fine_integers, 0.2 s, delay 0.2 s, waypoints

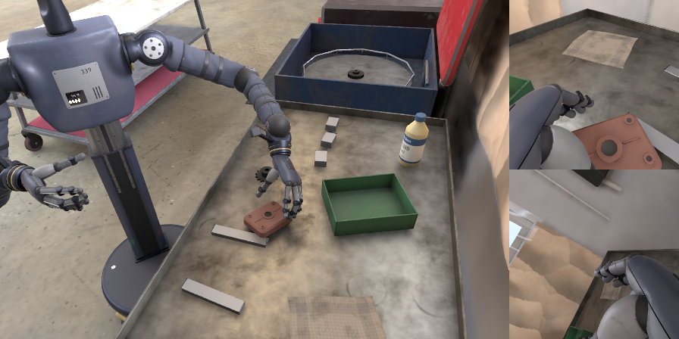R 489 -53 296, 16 98 8, 98 -15 -10, 96, tips 15 -12 123, 21 106 124, 4 106 125, -13 107 122, -28 104 102. L 577 374 68, 17 -55 -82, -97 -25 -3, 96, tips 15 12 123, 21 -106 124, 4 -106 125, -13 -107 121, -28 -105 102. Camera 1214 63 787, -71 29 -64, 43 90 -7
48945,-5306,29601,-12961,-9967,-12923,9600,1493,-1201,12307,2112,10563,12425,394,10631,12533,-1255,10666,12163,-2815,10435,10224,57717,37351,6837,21272,-16696,6988,9600,1515,1232,12296,2110,-10568,12423,369,-10625,12546,-1293,-10665,12140,-2823,-10457,10210

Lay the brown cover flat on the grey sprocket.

48941,-5309,29582,-12959,-9965,-12924,9600,1492,-1200,12307,2112,10562,12425,393,10631,12533,-1256,10666,12164,-2815,10434,10224,57909,36815,6437,21389,-16628,6958,9600,1501,1195,12310,2112,-10563,12425,336,-10625,12584,-1304,-10673,12134,-2816,-10436,10223
